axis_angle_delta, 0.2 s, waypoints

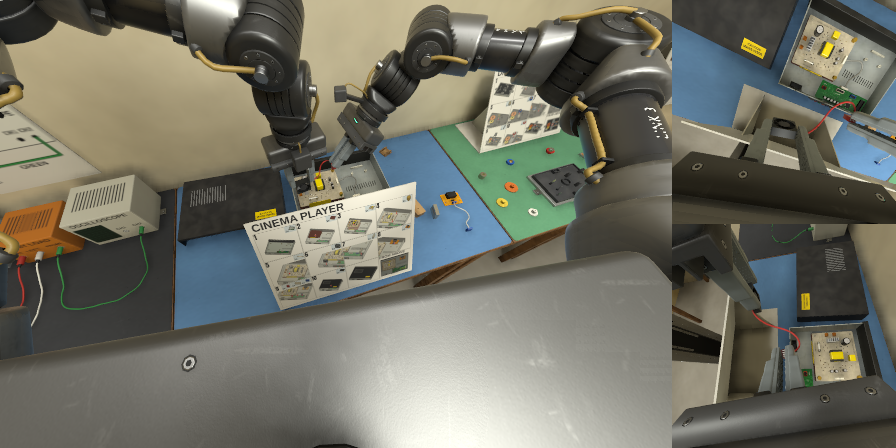R 513 -78 286, -17 60 -79, 96 27 0, 6. L 457 12 302, 4 1 -100, 27 -96 0, 34. Base. Camera 114 -11 701, 47 -8 -88, -17 -99 0

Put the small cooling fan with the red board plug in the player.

right position: 0.9 -0.7 -3.8; rotation: 0.00 0.00 -1.00 2.5; gripper: 0.0
left position: 1.3 -0.4 -3.8; rotation: -0.04 -0.23 -0.97 2.1; gripper: 0.1
